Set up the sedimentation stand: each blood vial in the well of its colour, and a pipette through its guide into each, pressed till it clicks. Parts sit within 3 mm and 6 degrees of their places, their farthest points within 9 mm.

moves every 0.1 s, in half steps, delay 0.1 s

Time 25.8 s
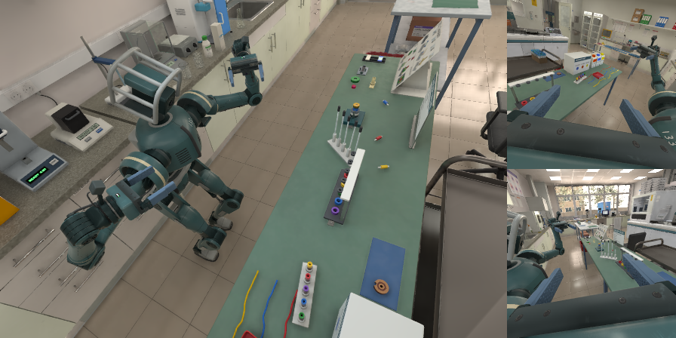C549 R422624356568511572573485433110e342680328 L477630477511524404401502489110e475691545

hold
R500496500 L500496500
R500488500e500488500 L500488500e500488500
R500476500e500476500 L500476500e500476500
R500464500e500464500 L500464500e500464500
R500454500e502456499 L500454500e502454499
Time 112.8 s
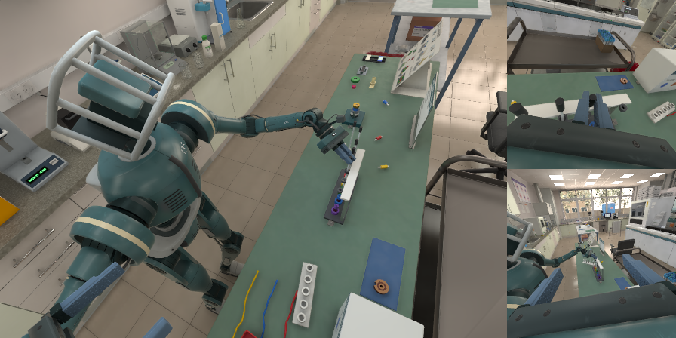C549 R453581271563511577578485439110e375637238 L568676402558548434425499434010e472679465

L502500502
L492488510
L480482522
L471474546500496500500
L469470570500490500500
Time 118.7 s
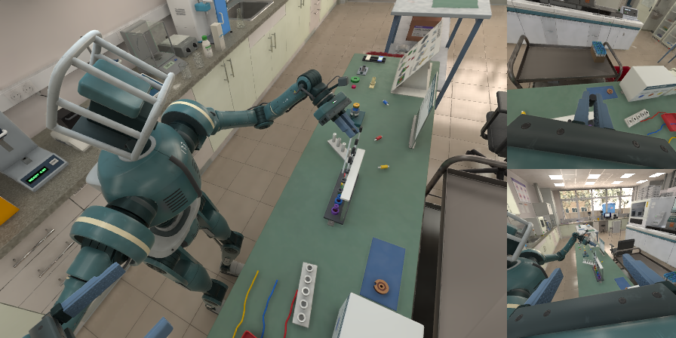C549 R453582271563511577578485439110e375637238 L561637393557552436425500434010e488663460

L504504486
hold
hold
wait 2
L500508502
L500516502
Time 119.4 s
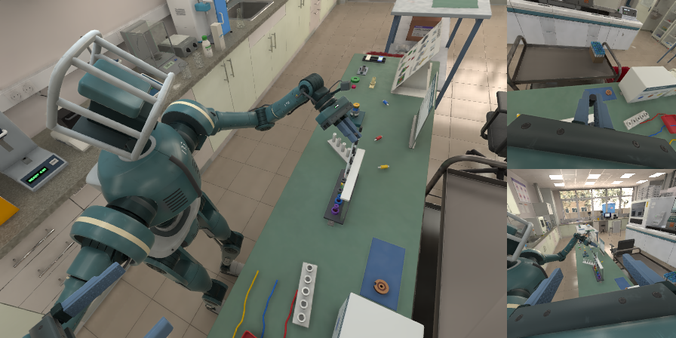C549 R453581271563511577578485439110e375637238 L562638391557552436425499433010e489664458

L500520502
L500524500
L500534500
L500546500
L500564500
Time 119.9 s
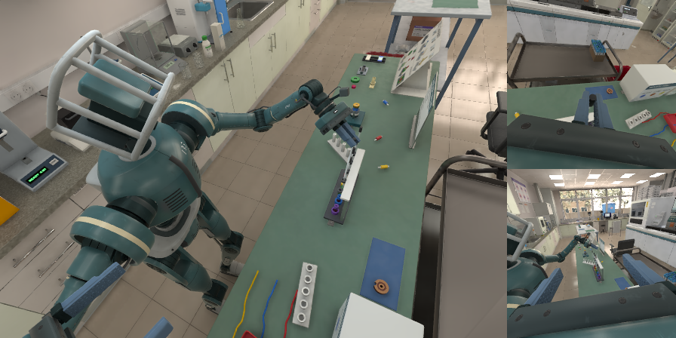C549 R453581271563511577578485439110e375637238 L562644391557552436425500433010e487667459

L500578500
L500582500
L500576500e468538500
L500558500
L500540500
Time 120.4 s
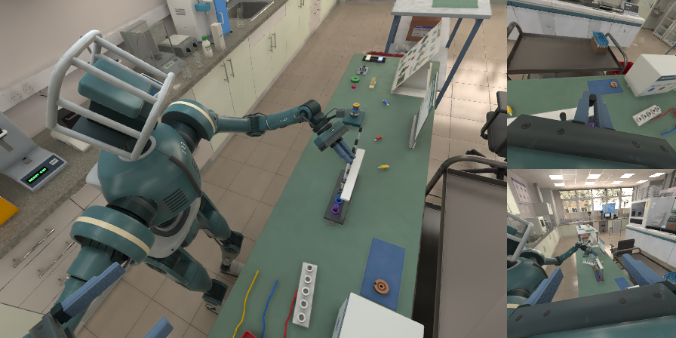C549 R453581271563511577578485439110e375637238 L562663391557551436425500433010e478676461

L500532500
L500534500
L500528500498500500500
L500524500
hold
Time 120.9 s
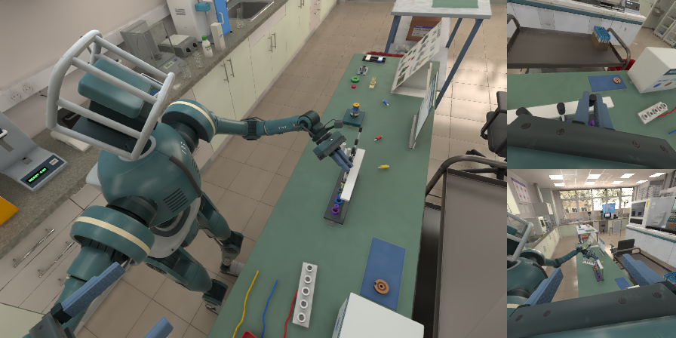C549 R453581271563511577578485439110e375637238 L562673391557551436425499433010e474680462

L500504500
hold
hold
L500502500
L500506500
L500510498
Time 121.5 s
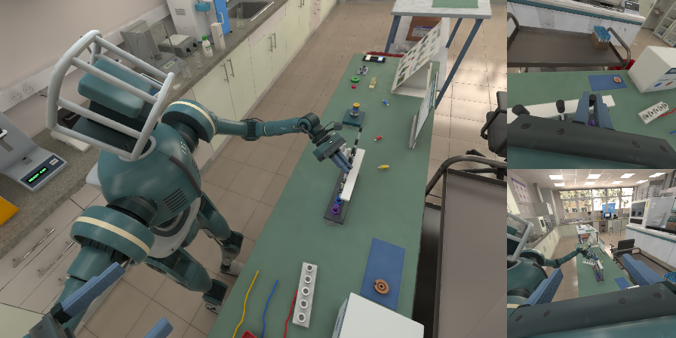C549 R453581271563511577578485439110e375637238 L563675391557551436425499433010e474681462

L500512498
L500512500
L500516500
L500520500
L502526498
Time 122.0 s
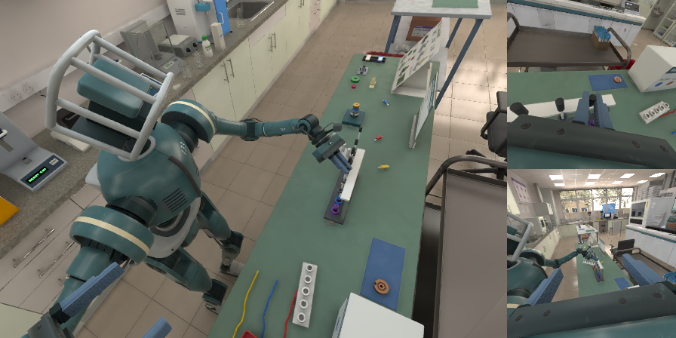C549 R453581271563510577578484439110e375637238 L562676391557551436425499433010e473681462

L502528498
L502534498
L502538498
L502542498
L502548498
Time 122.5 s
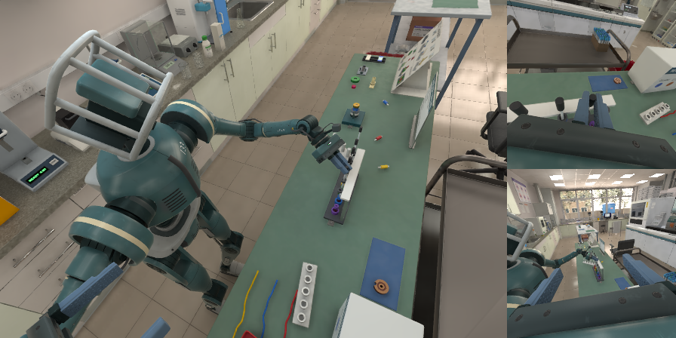C549 R452581271563510577578484439110e375637238 L562676391558549435426500433010e472682462

L502552498
L502556498
L500560498
L500566500
L506506500500500502500
